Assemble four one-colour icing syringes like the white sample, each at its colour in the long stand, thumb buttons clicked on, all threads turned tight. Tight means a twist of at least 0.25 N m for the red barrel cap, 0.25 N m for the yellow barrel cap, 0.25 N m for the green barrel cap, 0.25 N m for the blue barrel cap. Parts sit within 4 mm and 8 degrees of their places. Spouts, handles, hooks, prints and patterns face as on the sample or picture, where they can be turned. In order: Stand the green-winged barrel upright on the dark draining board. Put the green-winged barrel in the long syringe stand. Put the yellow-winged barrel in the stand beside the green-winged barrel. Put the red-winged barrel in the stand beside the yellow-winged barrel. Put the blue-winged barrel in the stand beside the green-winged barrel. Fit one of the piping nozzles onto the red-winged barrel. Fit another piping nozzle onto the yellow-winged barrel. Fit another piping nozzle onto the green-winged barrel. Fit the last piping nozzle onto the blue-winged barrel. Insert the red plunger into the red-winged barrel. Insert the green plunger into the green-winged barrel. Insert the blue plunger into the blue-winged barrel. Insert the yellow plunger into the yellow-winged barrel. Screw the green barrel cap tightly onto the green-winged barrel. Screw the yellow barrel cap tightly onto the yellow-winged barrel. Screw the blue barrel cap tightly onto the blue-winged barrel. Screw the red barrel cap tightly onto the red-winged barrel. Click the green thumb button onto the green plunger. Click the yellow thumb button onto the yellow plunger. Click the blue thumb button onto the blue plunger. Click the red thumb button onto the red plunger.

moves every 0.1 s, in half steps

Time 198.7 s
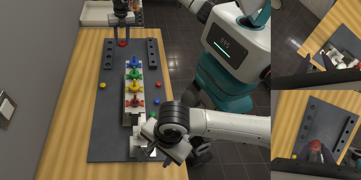C553 R484655446500600501596500529046e533594505 L521650292500600500424500565050e595581284

R518446404498434498500
R518448404498432500500e471462439
R518450406500432500500e475460434
R516450404500432500500
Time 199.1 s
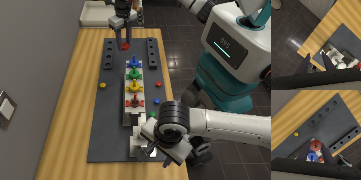C553 R488644425500600501568500573046e526585491 L521650292500600500424500565050e595581284

R518456402500432500500
R519472397498428500500
R519486393498424500500
R519494393500424500500
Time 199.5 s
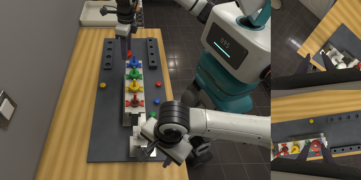C553 R492638402500600500519500598046e521582473 L521650292500600500424500565050e595581284

R521498391500424500500e488494407
R521502391498422500500e494494406
R519500391498422500500
R519500391498422500500
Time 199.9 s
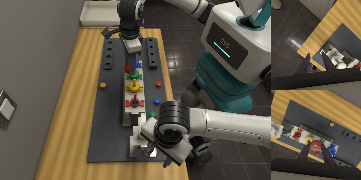C553 R496638378501600500461500592046e519581452 L521650292500600500424500565050e595581284

R521502393498422502500
R521502393498424502500
R517502400498428502500
R512512428498448500500
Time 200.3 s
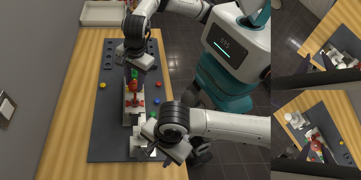C553 R501639356500600500419500558046e523584428 L521650292500600500424500565050e595581284

R506518459498470500500
R500514484
R500506496500496502500
hold
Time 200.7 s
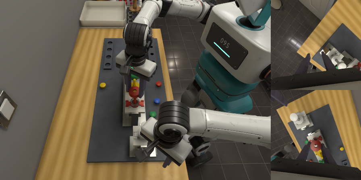C553 R501641353500600500414500551046e525586423 L521650292500600500424500565050e595581284

R500500500500500500500
hold
hold
hold
R502506502
